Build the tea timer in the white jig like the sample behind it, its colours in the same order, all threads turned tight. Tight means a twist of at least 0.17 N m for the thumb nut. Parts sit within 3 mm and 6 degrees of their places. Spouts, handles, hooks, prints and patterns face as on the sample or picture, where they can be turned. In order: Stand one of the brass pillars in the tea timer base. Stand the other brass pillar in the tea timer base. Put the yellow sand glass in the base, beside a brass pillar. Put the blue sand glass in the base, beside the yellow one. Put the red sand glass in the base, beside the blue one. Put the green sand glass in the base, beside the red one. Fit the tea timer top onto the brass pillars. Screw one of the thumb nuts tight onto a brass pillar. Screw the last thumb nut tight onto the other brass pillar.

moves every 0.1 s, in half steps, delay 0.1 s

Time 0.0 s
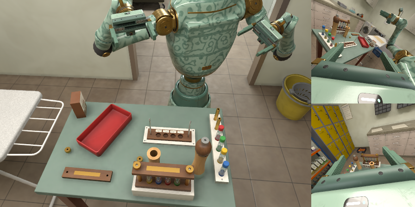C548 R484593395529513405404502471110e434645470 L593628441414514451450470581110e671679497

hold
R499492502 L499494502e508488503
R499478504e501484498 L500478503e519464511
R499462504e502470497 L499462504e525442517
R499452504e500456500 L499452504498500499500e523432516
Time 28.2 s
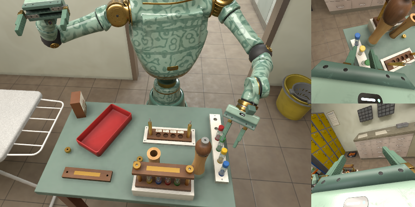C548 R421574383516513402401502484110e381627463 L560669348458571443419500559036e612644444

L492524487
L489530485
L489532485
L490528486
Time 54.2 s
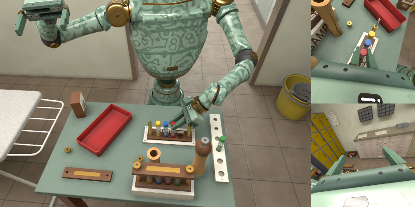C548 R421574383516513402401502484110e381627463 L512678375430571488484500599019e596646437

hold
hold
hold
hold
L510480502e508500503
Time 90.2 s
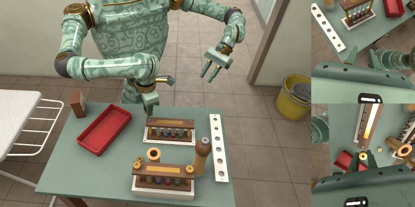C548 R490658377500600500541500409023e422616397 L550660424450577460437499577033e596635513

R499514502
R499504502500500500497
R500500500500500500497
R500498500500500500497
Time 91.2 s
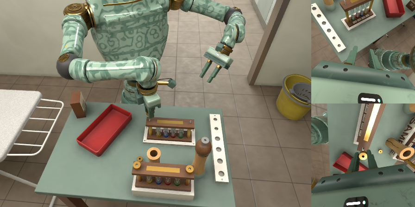C548 R490661377499600500541501409023e423617397 L550660424450577460437499577033e596635513

R499498502498500499497
hold
R500500500500500500497
R499504502500500500497
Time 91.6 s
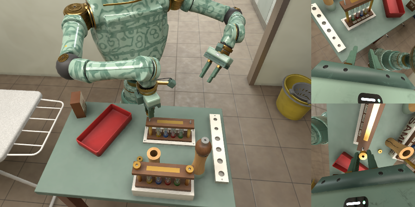C548 R490661377500600500541500409023e422617397 L550660424450577460437499577033e596635513

R499508502500498500497
R499510502500500500497
R499508502500500500497
R499506502500500500497
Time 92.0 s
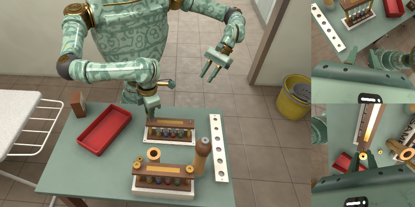C548 R490663377500600500541500409023e422618397 L550660424450577460437499577033e596635513

R499506502500500500497
R499508502500500500497
R500508500500500500497
R500506500500500500497
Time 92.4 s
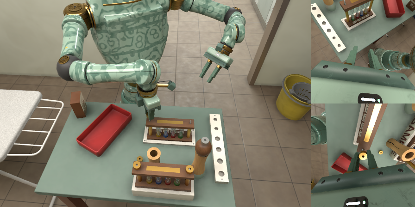C548 R490665377499600500541500409023e422620397 L550660424450577460437499577033e596635513

R499506502500500500497
R499508502500500500497
R499508502500500500497
R500506500500500500497
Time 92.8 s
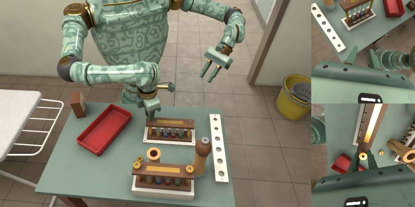C548 R490667377499600500541500409023e422621398 L550660424450577460437499577033e596635513

R500506500500500500497
R499506502
R500508500
R500508500500500500497
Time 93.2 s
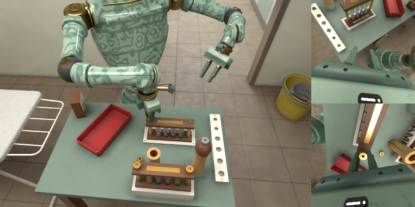C548 R490668377499600500541500409023e422622398 L550660424450577460437499577033e596635513

R499508502500500500497
R499506502500500500497
R500502500500500500497
hold
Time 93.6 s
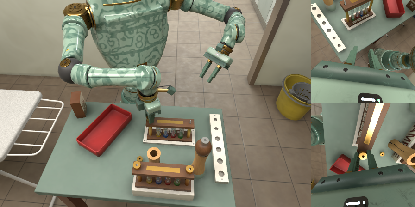C548 R490670377499600500541501409023e422622398 L550660424450577460437499577033e596635513

R500500500498500499497
R500500500498500499497
R500500500498502499500
R500500500498520499497
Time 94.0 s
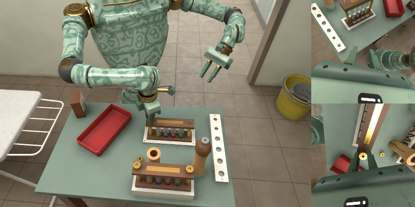C548 R490670377499600500541501409023e422622398 L550660424450577460437499577033e596635513

R500500500498546499497
R500500500498572499500e498498499
R500500500498590499500
R500502500500598500500e500498500
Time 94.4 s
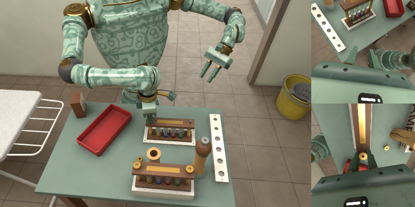C548 R490670377500600500492500400023e422623398 L550660424450577460437499577033e596635513

R499502502500600500500
R500500503499602502500e500500500
R500502503499602502500e501496498
R500502500500600500500
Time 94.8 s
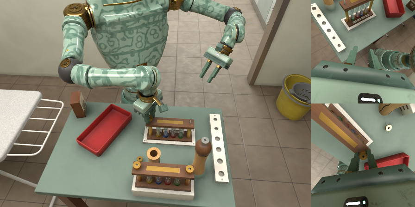C548 R490670377500600500424500435023e422623398 L550660424450577460437499577033e596635513

R500502500500600500500e502502501
R499502502499600502500
R500500503499600502500e503498500
R500502503499602502500
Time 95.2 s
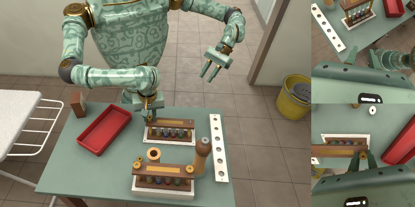C548 R490670377500600500400500495023e422623398 L550660424450577460437499577033e596634513

R500502500500602500500e504496498
R500502500502600501500
R502500501499600502500e504502501
R502500501499600502500e502500501
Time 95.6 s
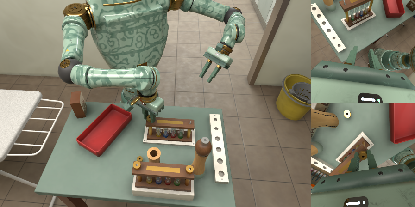C548 R490670377500600500425500566023e422623398 L550660424450577460437499577033e596635513

R502502501500600500500e500496500
R502502501500602500500
R502500501500602500500e503500500
R502502501500600500500
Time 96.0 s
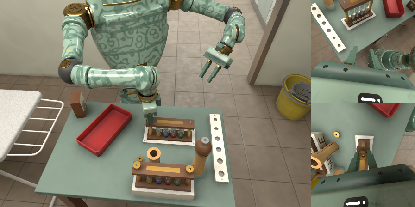C548 R490670377500600500503500600023e422623398 L550660424450577460437499577033e596635513

R502502501500598500500
R502502501500584500500
R502502501500564500500
R502502501500536500500
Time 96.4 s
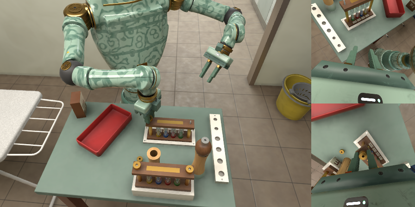C548 R490670377500600500561500579023e422626398 L550660424450577460437499577033e596635513

hold
hold
R500500500500500500500
hold
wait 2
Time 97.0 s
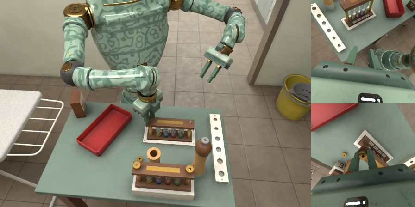C548 R490670377500600500565500576023e422626398 L550660424450577460437499577033e596635513

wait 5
R500500500500474500510
R502500501500446500500
R502500501500420500500
R500500500500402500500
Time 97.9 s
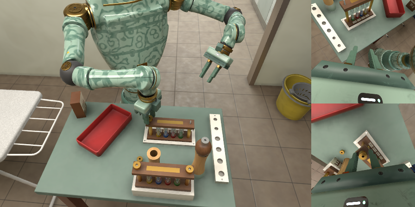C548 R490670377500600500549500587033e422625398 L550660424450577460437499577033e596635513

R498500499500394500500
R498498499500392500500
R499498502500392500500
R499498502500394500500
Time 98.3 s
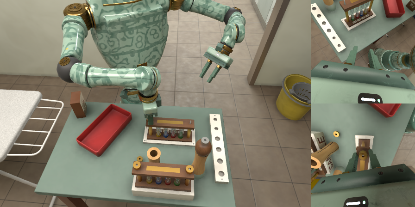C548 R490670377499600500473500596033e421620397 L550660424450577460437499577033e596635513

R500498500500394500500
R500498500500392500500
R502498501500392500500
R499500502500392500500
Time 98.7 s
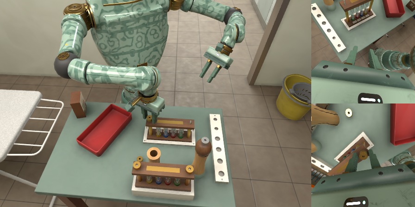C548 R490670377499600500407499536033e421614397 L550660423450577460437499577033e596635513

R499500502500392500500
R499498502500392500500
R499498502500392500500e500490500
R500498500500394500500
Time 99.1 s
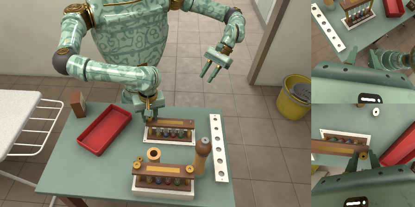C548 R490670377499600500406499465033e421611397 L550660424450577460437499577033e596635513

R500500500500394500500
R502500501500392500500
R500498500500392500500
R499498502500392500500
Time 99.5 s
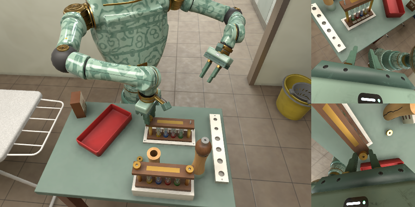C548 R490670377499600500461500408033e422608397 L550660423450577460437499577033e596635513

R499498502500392500500
R499500502500392500500
R500500500502394501500
R500498500500392500500
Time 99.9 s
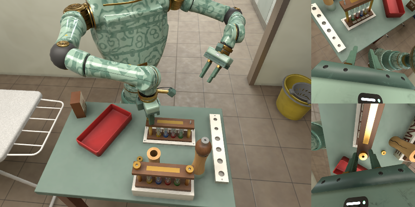C548 R490670377500600500542500409033e422605397 L550660424450577460437499577033e596635513

R499498502500392500500
R499498502500394500500
R500498500500392500500
R500500500500396500500
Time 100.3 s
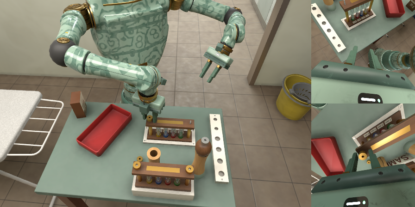C548 R490670377500600500595500468033e422602398 L550660424450577460437499577033e596635513

R500500500500414500500
R499498502500440500487
R499498502499490502500
R502500501500538500500e501510498
